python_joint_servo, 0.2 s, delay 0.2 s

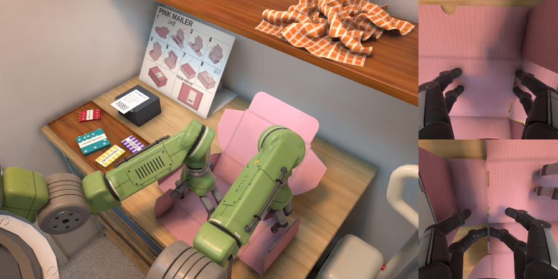R joints -8 5 52 45 135 126 53, 562 -134 867, 1 0 -100, 1 100 0, 60, tips 18 -38 146, 18 38 146, -18 7 139, -18 -7 139. L joints -21 9 20 77 132 132 62, 496 39 816, 1 -1 -100, 2 100 -1, 95, tips 19 56 147, 18 -56 146, -18 -55 147, -18 57 146. Torso joints 731. Base. Camera 146 -325 1580, 51 48 -71, 68 -73 0
right.servo_j([-0.132, 0.093, 0.909, 0.778, 2.361, 2.206, 0.933])
right.gripper.move(0.060)
right.move_thumb(0.018, -0.038, 0.146)
right.move_index(0.018, 0.038, 0.146)
right.move_middle(-0.018, 0.007, 0.139)
right.move_ring(-0.018, -0.007, 0.139)
left.servo_j([-0.361, 0.156, 0.345, 1.339, 2.305, 2.304, 1.074])
left.gripper.move(0.095)
left.move_thumb(0.019, 0.056, 0.147)
left.move_index(0.018, -0.056, 0.146)
left.move_middle(-0.018, -0.055, 0.147)
left.move_ring(-0.018, 0.057, 0.146)
torso.move(0.731)
base.move(0.000, 0.000, 0.000)

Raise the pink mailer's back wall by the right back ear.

right.servo_j([-0.141, -0.026, 0.924, 0.859, 2.372, 2.189, 0.952])
right.gripper.move(0.059)
right.move_thumb(0.018, -0.037, 0.146)
right.move_middle(-0.018, -0.001, 0.135)
right.move_ring(-0.018, 0.001, 0.135)
left.servo_j([-0.362, 0.166, 0.323, 1.320, 2.317, 2.276, 1.093])
left.move_thumb(0.019, 0.055, 0.147)
left.move_index(0.018, -0.056, 0.147)
left.move_middle(-0.018, -0.057, 0.147)
left.move_ring(-0.018, 0.056, 0.147)
